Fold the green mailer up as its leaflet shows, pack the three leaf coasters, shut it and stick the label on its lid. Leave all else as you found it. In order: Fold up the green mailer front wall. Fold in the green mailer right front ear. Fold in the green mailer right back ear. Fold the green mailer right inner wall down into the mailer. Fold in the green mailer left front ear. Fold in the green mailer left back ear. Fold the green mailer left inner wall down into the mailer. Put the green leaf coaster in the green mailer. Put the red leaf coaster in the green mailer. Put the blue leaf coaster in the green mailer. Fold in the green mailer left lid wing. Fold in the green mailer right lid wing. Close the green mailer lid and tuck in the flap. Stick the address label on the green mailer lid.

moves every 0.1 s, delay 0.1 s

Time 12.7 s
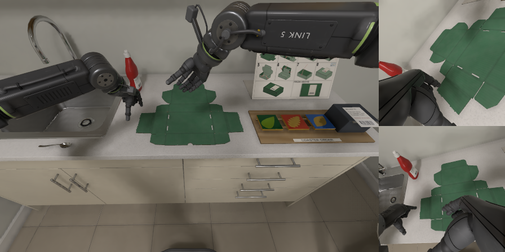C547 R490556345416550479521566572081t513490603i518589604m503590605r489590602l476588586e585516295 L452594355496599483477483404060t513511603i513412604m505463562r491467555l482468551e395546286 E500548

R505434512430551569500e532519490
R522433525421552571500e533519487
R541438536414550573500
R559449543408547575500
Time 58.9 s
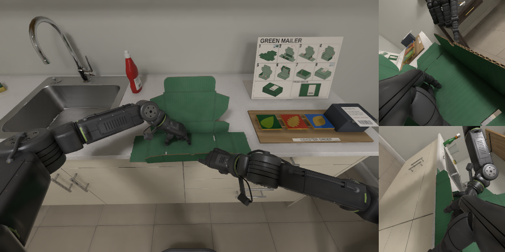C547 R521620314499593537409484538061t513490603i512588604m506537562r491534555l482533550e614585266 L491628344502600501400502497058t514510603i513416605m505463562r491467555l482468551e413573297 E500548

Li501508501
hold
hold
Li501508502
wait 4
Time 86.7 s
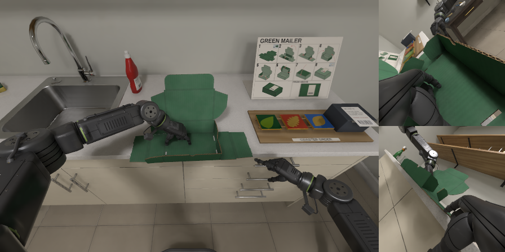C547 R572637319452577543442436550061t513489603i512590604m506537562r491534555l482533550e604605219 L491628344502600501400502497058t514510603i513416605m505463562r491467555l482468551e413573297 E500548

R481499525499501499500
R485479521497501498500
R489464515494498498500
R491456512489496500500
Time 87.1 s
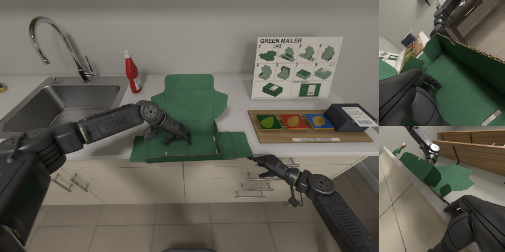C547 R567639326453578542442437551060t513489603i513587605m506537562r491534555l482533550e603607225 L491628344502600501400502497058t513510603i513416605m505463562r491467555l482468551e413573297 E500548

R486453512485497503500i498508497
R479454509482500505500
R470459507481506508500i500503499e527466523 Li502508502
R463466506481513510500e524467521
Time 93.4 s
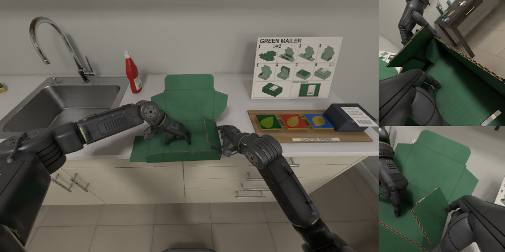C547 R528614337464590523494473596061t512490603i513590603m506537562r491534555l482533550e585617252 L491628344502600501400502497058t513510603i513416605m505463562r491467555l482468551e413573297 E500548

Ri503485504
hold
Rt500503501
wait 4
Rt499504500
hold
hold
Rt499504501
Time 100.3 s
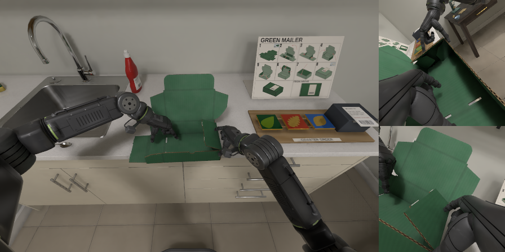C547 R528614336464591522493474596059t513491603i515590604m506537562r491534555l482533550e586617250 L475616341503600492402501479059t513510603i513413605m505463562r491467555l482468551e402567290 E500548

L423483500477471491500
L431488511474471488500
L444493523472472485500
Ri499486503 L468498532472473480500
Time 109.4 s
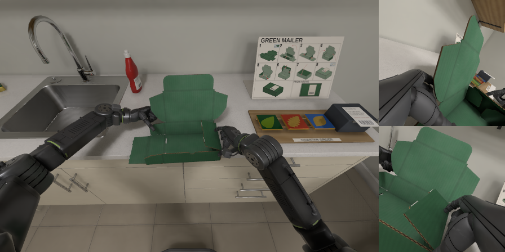C547 R528614336464591522493474596059t513492603i513589604m506537562r491534555l482533550e586616251 L472610358586533461459499409060t513510603i513411604m505463562r491467555l482468551e405583284 E500548

R499506499495500499500 L502494471509507511500
R499506499494500499500 L501495476508507510500
R499507500494500498500e502496510 L500497486505505507500
R499507500494500498500e505494510
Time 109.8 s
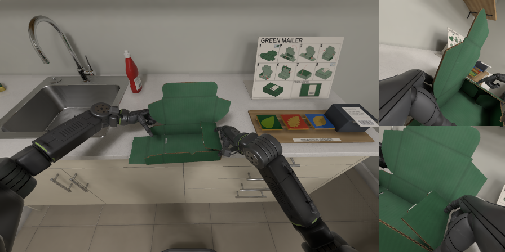C547 R528614336465592519493477597059t512492603i512589603m506537562r491534555l482533550e586616252 L472609350578546459452503412060t513510603i513411604m505463562r491467555l482468551e399581280 E500548

Re505495508
hold
R500508499496500499500t502502500
Lm501500501
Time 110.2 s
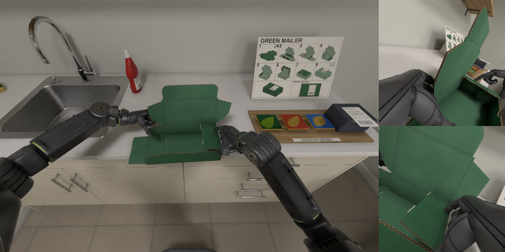C547 R528614336466592518493479597058t512492603i513589603m506537562r491534555l482533550e587615254 L472609349577548458451503413060t513510603i513411604m505463562r491467555l482468551e398580280 E500548

Ri500486503
L501500500
L501500504499498498500
L497500507497497496500
L476500505
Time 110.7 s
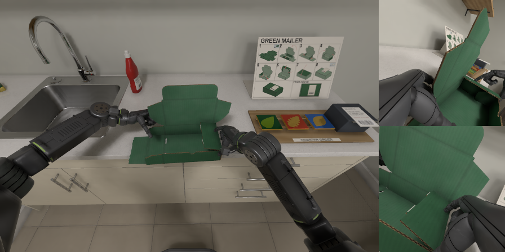C547 R528614336466592518493479597058t513492603i513589603m506537562r491534555l482533550e588615254 L472609350577548458451503413060t513510603i513411604m506463563r491467555l482468551e398580280 E500548

R500506500495499499500 L452500500500501501500e488493491
R502502501488493496500e513484525 L442500492507508510500m499500499e483483491
R504498502482486491500e527466543 L446498487514515519500
R509497504483476487500e540450549 L456497484518520526500
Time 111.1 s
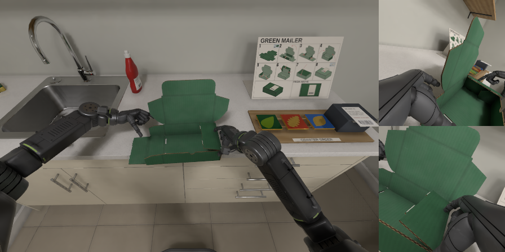C547 R528614336467593515491481598058t514492603i513589603m506537562r491534555l482533550e588614256 L459609350577548458451503413060t513510603i513411604m506463563r491467555l482468551e395578278 E500548

R513499505488468485500e542443543 L465497483520522529500
R515501506493462484500t497502501e538441536 L477497480521523529500
R514502507495460484500t497501501e528443533 L492499477523524527500
R513501508496459485500t498498500i502488503e518446532 L516502479525525523500
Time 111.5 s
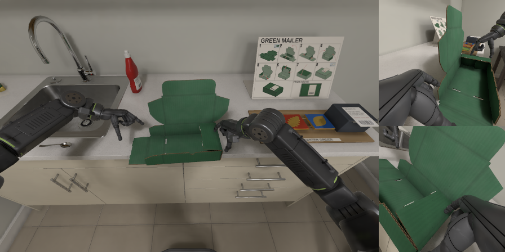C547 R531612337482598495458497591056t515493603i511588604m506537562r491534555l482533550e602596271 L446609344547577457431502428060t513510603i513411604m505463562r491467555l482468551e390570276 E500548

R512501509496459485500t499496500e508451532 L539507484526526519500
R510501510496459485500e499455533 L559510491525528515500
R509500511496459484500i504488503e491457534 L569512496524528512500
R506500511497459484500e485459534 L573515501521526509500
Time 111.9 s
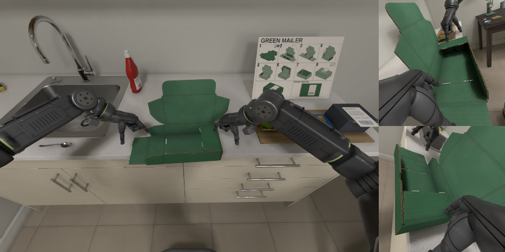C547 R536610340503599490422508562060t513490603i511587604m506537562r491534555l482533550e606579281 L454612339515595474412501452060t513510603i513411604m505463562r491467555l482468551e390567277 E500548

R505499511497459483500e479460534 L574519504518523505500
R502499511498459483500e475460533 L574523506514520503500
R501499511498461484500i505488503e472464530 L570525506511517501500
R501501507498472488500e478474521 L550526505508511500500
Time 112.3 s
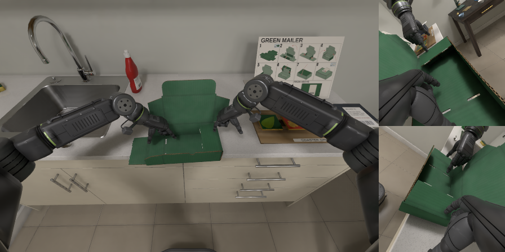C547 R537609345524597496405524520059t513490603i511586604m506537562r491534555l482533550e601565292 L478618340502600494402500480060t513510603i513411604m505463562r491467555l482468551e402572288 E500548

R502502503 L527527502
L509527500
L501525499
L500517499
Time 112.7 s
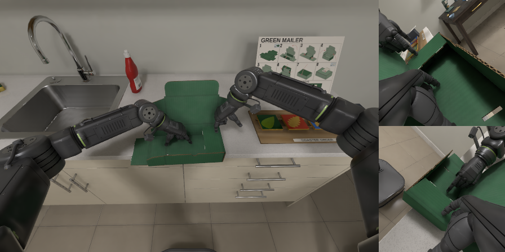C547 R537608347533595501406533497056t513490603i514580606m506537562r491534555l482533550e596558297 L491627342501600500401501490060t513510603i513411604m505463562r491467555l482468551e412577293 E500548

Ri501496501
L498514499
Ri501500500
Lt502496501
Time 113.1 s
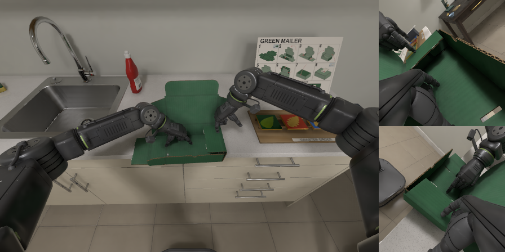C547 R537608348533594501406533497054t513490603i514576607m506537562r491534555l482533550e596558298 L491629343501600501401501489063t511513602i512411604m505463562r491467555l482468551e413578294 E500548

R501504501i500502500 Lt502496502i502500500
Lt502495502
Ri500502500 Lt502494502
Ri499503499
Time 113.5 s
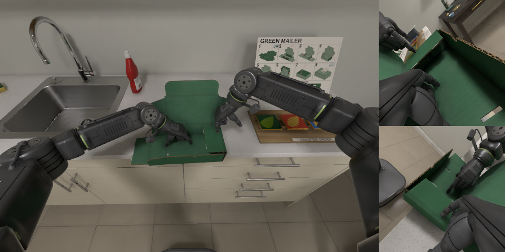C547 R537608348533594501406533497054t513490603i514576607m506537562r491534555l482533550e595558298 L491628344501600501401501489063t512513602i512411603m505463562r491467555l482468551e413578294 E500548

Ri499504499 Lt503493502
Ri499504499
Ri499505499 Lt503492503i502500500
hold
Ri498504499 Lt503491503i502501500
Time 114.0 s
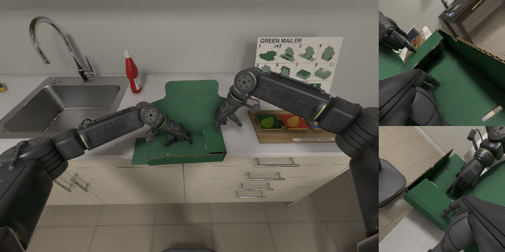C547 R538608348533594501406533497055t513490603i514578606m506537562r491534555l482533550e595558298 L491628344501600501401501489063t512513602i512411603m505463562r491467555l482468551e413578294 E500548

Lt503491503i502502501
Li502504502
Lt503490503i502506502
Li502507502
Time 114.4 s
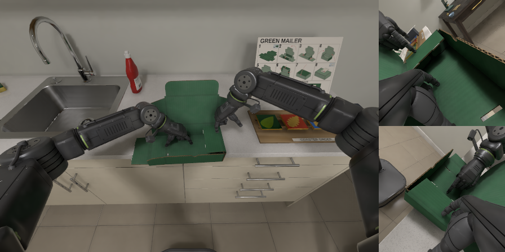C547 R538608348533594501406534496056t513490603i514579606m506537562r491534555l482533550e595558298 L491628344501600501401501489063t512513602i513411603m505463562r491467555l482468551e413578294 E500548

Ri498503499 Li502508502
Lt503489503i502510503
Lt503488504i502511504
Ri498502500 Li502513504
Ri498501500 Lt503487504i502513503
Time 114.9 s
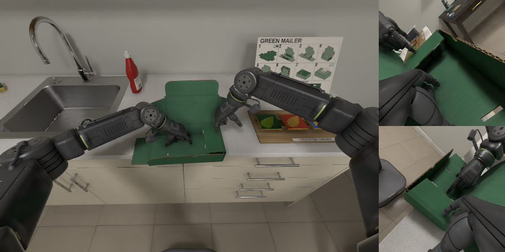C547 R538608348533594501406534496056t513490603i513580605m506537562r491534555l482533550e595558298 L491628344501600501401501489063t512513602i513411604m505463562r491467555l482468551e413578294 E500548

Lt503486504i502513503
hold
Lt503486504
hold
Lt503485504
hold
Lt503484504
Lt504484504
hold
Lt504483504
hold
Lt503482504
hold
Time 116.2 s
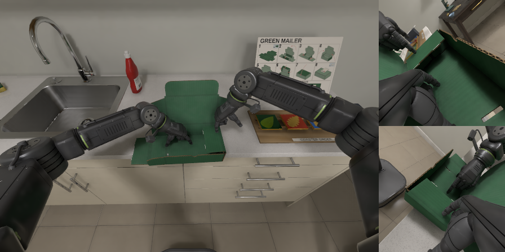C547 R538608348533594501406533496056t513490603i513580606m506537562r491534555l482533550e595558298 L491628344501600501401501489062t513512603i513411604m505463562r491467555l482468551e413578294 E500548

Ri499502500
Lt504481504
Ri499502499 Lt504481505
Ri499502499
Ri499503499
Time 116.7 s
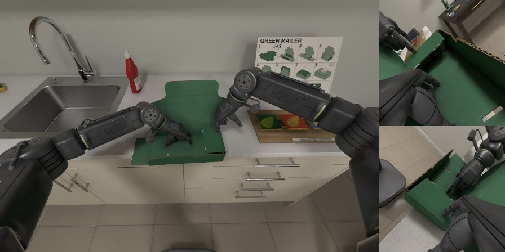C547 R538608348533594501406533496057t513490603i513581606m506537562r491534555l482533550e595558298 L491628344501600501401501489062t513512603i513411604m505463562r491467555l482468551e413578294 E500548

Li502513503
Lt503481504
hold
hold
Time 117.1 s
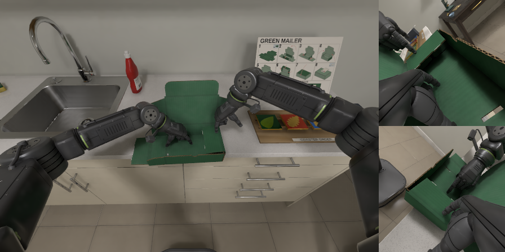C547 R538608348534594501406534496057t513490603i513582606m506537562r491534555l482533550e595558298 L491628344501600501401501489061t513511603i513411604m505463562r491467555l482468551e413578294 E500548

hold
hold
hold
Lt503480504
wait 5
Ri499502499
hold
Lt503481504
hold
Ri499501500
Ri499500500 Lt503482504
hold
Ri499499500
Lt502482504
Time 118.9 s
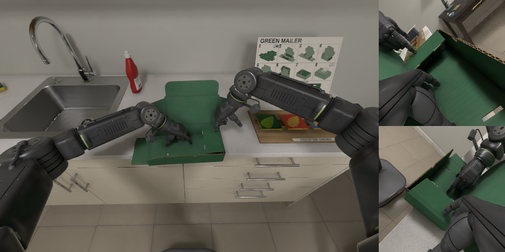C547 R538608348534594501406534496057t513490603i513582605m506537562r491534555l482533550e595558298 L491628344501600501401501489061t513511603i513411604m505463562r491467555l482468551e413578294 E500548

Ri499499500 Lt502483504
Ri499499500
Ri499499500
Ri499499500
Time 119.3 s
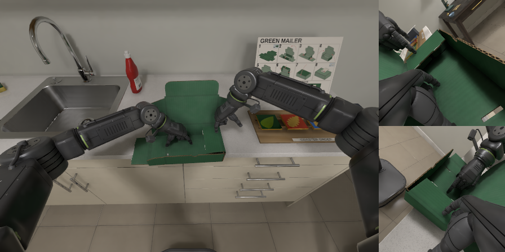C547 R538608348534594501406534496057t513490603i513581605m506537562r491534555l482533550e595558298 L491628344501600501401501489061t513511603i513411604m505463562r491467555l482468551e413578294 E500548

Ri499499500
hold
Ri499499501
Ri499499501
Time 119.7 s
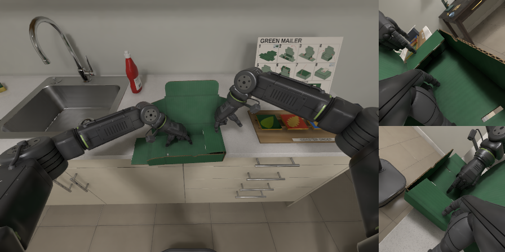C547 R538608348534594501406534497056t513490603i513580606m506537562r491534555l482533550e595558298 L491628344501600501401501489061t513511603i513411604m505463562r491467555l482468551e413578294 E500548

Ri499499500
hold
Ri499501499
Ri499503499
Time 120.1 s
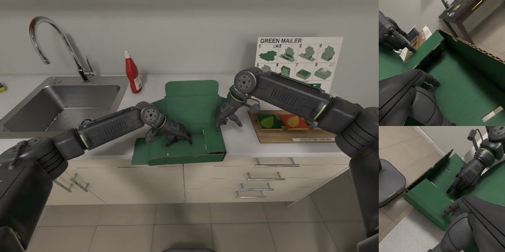C547 R538608348534594501406534497055t513490603i513578606m506537562r491534555l482533550e595558298 L491628344501600501401501489061t513511603i513411604m505463562r491467555l482468551e413578294 E500548

Li501513503
hold
hold
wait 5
R497502493500499497500e501495500 Lt502482504
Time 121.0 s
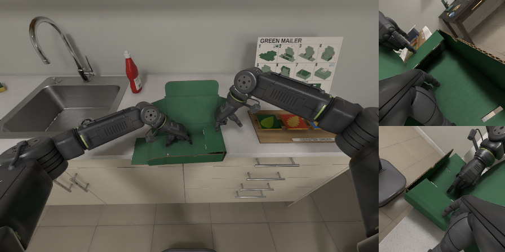C547 R538608348534594501406534497056t513490603i513579606m506537562r491534555l482533550e595558298 L491628344501600501401501489061t513512603i513412604m505463562r491467555l482468551e413578294 E500548

R495501487500499495500e502489500
R495501487e502489500
Re501494500
Ri502501500
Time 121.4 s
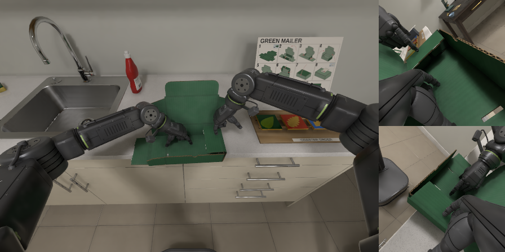C547 R537608344537593502407537496056t513490603i511580605m506537562r491534555l482533550e596556298 L491628343501600501401501489061t513511603i513411604m505463562r491467555l482468551e413578294 E500548

R499502499
hold
Ri502500501
R500502500
Ri502499501
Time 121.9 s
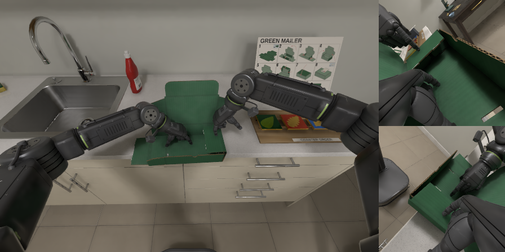C547 R536608344537593502407537496056t513490603i512580606m506537562r491534555l482533550e596555298 L491628343501600501401501489061t513511603i513411604m505463562r491467555l482468551e413578294 E500548

Ri502500500
hold
Ri500510498
Rm500500502
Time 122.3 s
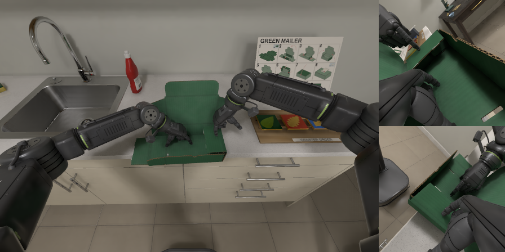C547 R536608344537593502407537496057t513490603i513581606m506537562r491534555l482533550e596555298 L491628343501600501401501489061t513511603i513411604m505463562r491467555l482468551e413578294 E500548

Ri501508498m499501514r500499507l501499502
Ri502504499m498517533r499506530l501499517
Rm498538539r497533545l498516536
Ri502502500m499546527r498553537l493544536
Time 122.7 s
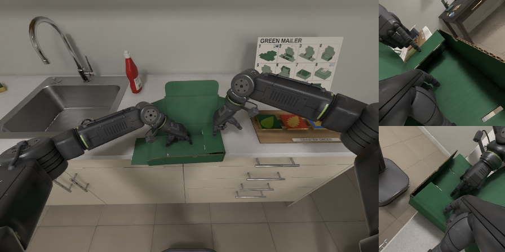C547 R536608344537593502407537496064t513490603i514588604m504544588r491534576l483530561e596555298 L491628343501600501401501489061t513511603i513411604m505463562r491467555l482468551e413578294 E500548

Ri502501500m500537510r499544517l492553518
Ri503501500m500520500r501528501l496535501
Rm500516499r500512498l501516494
Rm500516498l501507496
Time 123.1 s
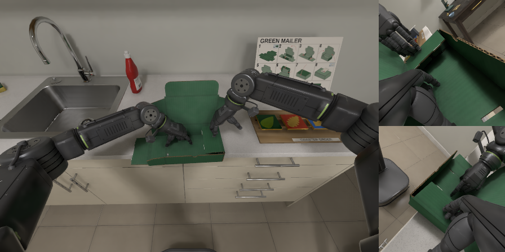C547 R536608344537593502407537496081t513490603i517589604m503580606r490586603l476582589e596555298 L491628344501600501401501489061t512511603i513412604m505463562r491467555l482468551e413578294 E500548

Rm500515498
Rm500512498
Rm500508499
Rm500504500
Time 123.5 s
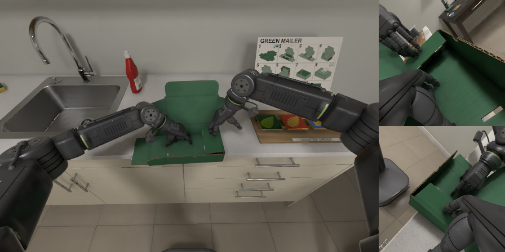C547 R536608344537593502407537496081t513490603i517590604m503595604r489590602l477586587e596555298 L491628343501600501401501489061t513511603i513411604m505463562r491467555l482468551e413578294 E500548

Rt500504501i500499501m500500501r500499500l500499500
Rt500517501m500500501
Rt499527502
Rt500536500
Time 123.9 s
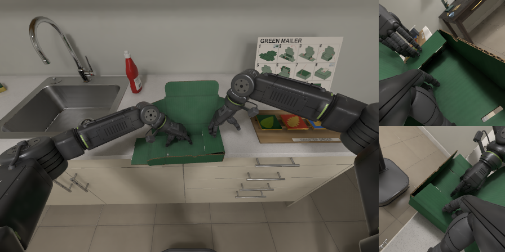C547 R536608344537593502407537496075t513505605i517588604m503596604r489589602l477582589e596555298 L491628343501600501401501489061t513511603i513411604m505463562r491467555l482468551e413578294 E500548

Rt500530498m500491501
Rt502524496m500490501 Lt501483504
hold
hold
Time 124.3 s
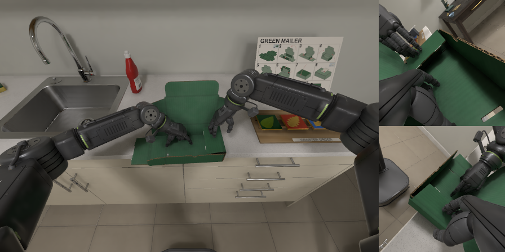C547 R536608344537593502407537496041t513535603i517588604m503590605r489589602l477582589e596555298 L491628343501600501401501489061t513511603i513411604m505463562r491467555l482468551e413578294 E500548

hold
Rt500501500
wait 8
Lt501482504
hold
hold
R504507500499500515500e516506488
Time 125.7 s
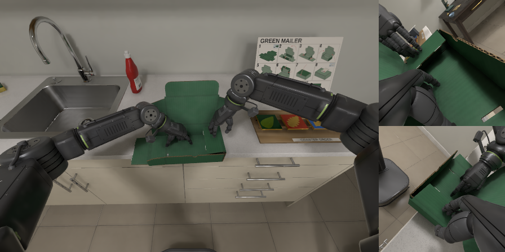C547 R536608344537593502407537496037t514540602i517588604m503589605r489589602l477583588e596555298 L491628343501600501401501489061t513511603i513411604m505463562r491467555l482468551e413578294 E500548

R508513500499500531500e529519476
R509519500498500543500e534532467
R508522500498500545500
R505524501499501543500
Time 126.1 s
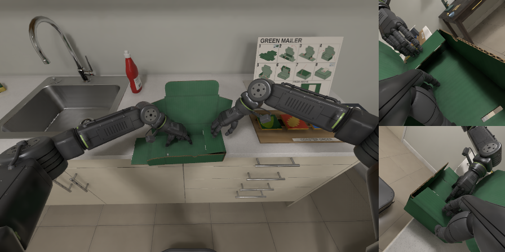C547 R537612343504600500400504495036t514540602i517588604m503587605r489589602l477584588e603560292 L491628343501600501401501489061t512511603i513411604m505463562r491467555l482468551e413578294 E500548

R502524502499501538500
R501522502500501525500
R499519502500501512500
R497515501500501496500i500498501
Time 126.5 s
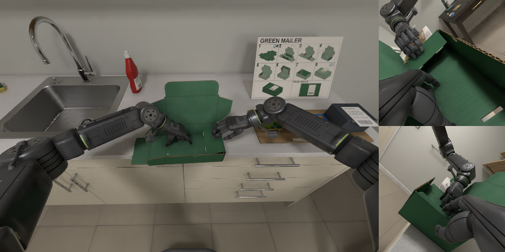C547 R537619344464593499407463495037t514540602i518589604m504589605r489589602l477584588e606575284 L491628344501600501401501489061t512511603i513412604m505463562r491467555l482468551e412578294 E500548

R494512501500501485500i500494502
R494509501500500478500e495482513 Li502513503
R494507501501500477500i500491503m500496501e494480515 Lt502482504
R495505502501500479500m500495500
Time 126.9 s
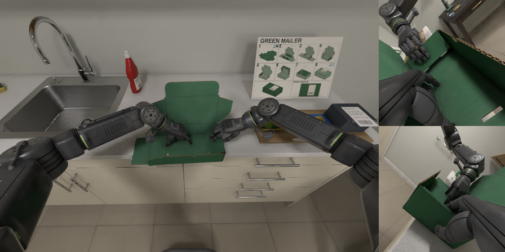C547 R536623344482598499402482496035t514540602i518587605m503588605r489589602l477584588e605571287 L491628344501600501401501489061t513511603i513412604m505463562r491467555l482468551e413578294 E500548

R496504501501500482500m500496500
R498502501501500488500i501499500
Ri501505498
R500501501i501510496
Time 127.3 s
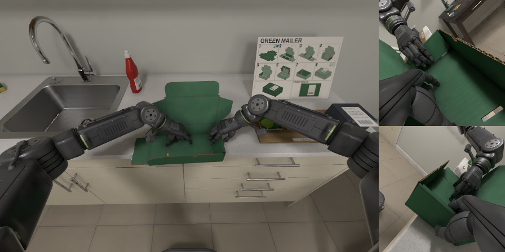C547 R535623344498600500400498496032t514540602i518583606m503584605r489589602l477584588e603568290 L491628343501600501401501489061t513511603i513411604m505463562r491467555l482468551e413578294 E500548

Ri500508497
Ri499507497
Ri499503499 Li501513503
Ri500501500
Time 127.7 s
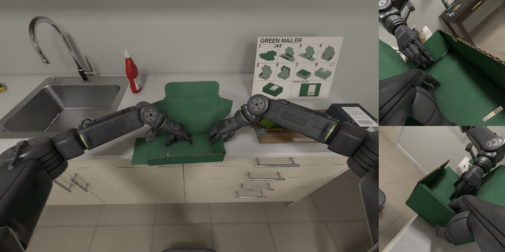C547 R535623344498600501400499496035t514540602i518589604m503586605r489589602l477584588e603567290 L491628343501600501401501489061t513511603i513411604m505463562r491467555l482468551e413578294 E500548

hold
Ri500499500
hold
hold
hold
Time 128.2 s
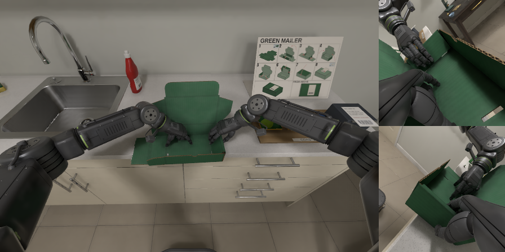C547 R535623344498600501400498496035t514540602i518588604m503586605r489589602l477584588e603567290 L491628343501600501401501489061t513511603i513411604m505463562r491467555l482468551e413578294 E500548

Ri500499500
Ri500499501
Ri500499501
hold
R498501500t499495503i500493501m500499501r500495500l500496502
R495501499501500499500i500495500m500499500 Lt501482504
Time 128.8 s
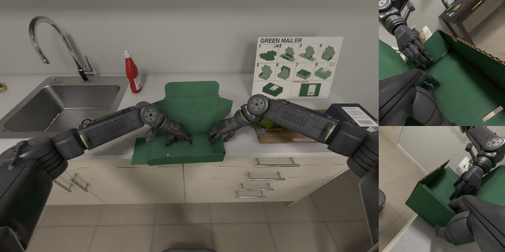C547 R535623344498600501400498496035t514539602i517587605m503586605r489589602l477584588e603567290 L491628343501600501401501489061t513511603i513411604m505463562r491467555l482468551e413578294 E500548

R493501498502500499500t499497502i500499500m500499500r500495500l500496502
R492501497503500499500t500500499i500498501m500499500r500494500l500499500
R492501497503500499500t500505497i500495501m500498500
R491501498503500499500t500506497i500494501m500497500r500496500
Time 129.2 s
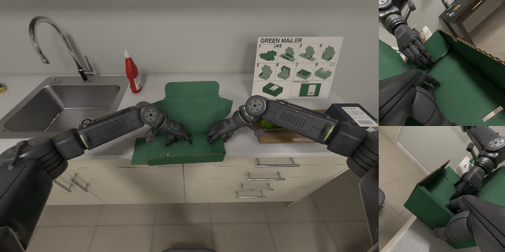C547 R533624343499600503400499496037t513535604i517585605m503585605r489583602l477579590e603567290 L491628343501600501401501489061t513511603i513411604m505463562r491467555l482468551e413578294 E500548

R492500498t501507497r500499500
R494500499t502510496r500498500l499502499
Rt502513496m500499501
R498501500t503515495m500498501r500498500
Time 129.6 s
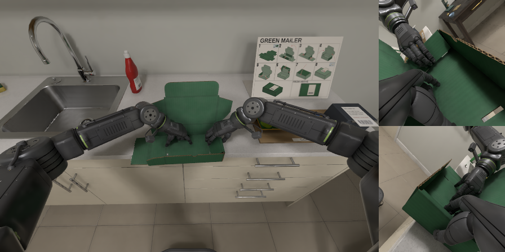C547 R531624342500600505400500496037t512532604i517581606m503582605r489579602l478577591e603567290 L491628343501600501401501489061t513512603i513412604m505463562r491467555l482468551e412578294 E500548

R499502500t503517494i500497500
R500502500t503517493i500496501m500498500
R500502501t503517493i500496501
R500502501t504517493i500495501m500498500
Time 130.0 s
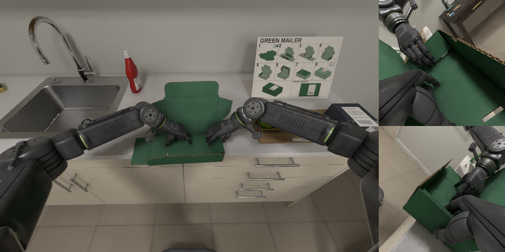C547 R532624342500600505400500496033t512535604i517580606m503581606r489578602l477576591e603567290 L491628343501600501401501489061t513512603i513412604m505463562r491467555l482468551e412578294 E500548

R500502501t504517493i500494501
Rt504517493m500498500 Li501513503
R500502500t503516493i500494501
Rt503516492i500493500m500498500r500499500
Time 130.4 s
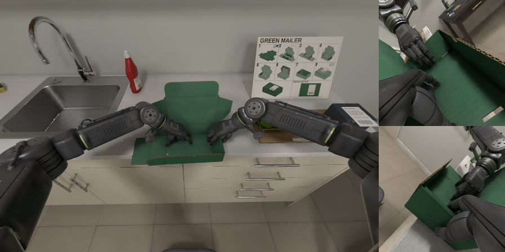C547 R533624343500600505400500496027t513539603i517578607m503579606r489578602l477577591e603567290 L491628343501600501401501489061t513512603i513412604m505463562r491467555l482468551e412578294 E500548

R500502500t504517492i500493500m500498500r500498500
R500502500t504517491i499492500m500498500l500502499
Rt504518491i499492500m500497500r500498500
Ri499491500l500501500
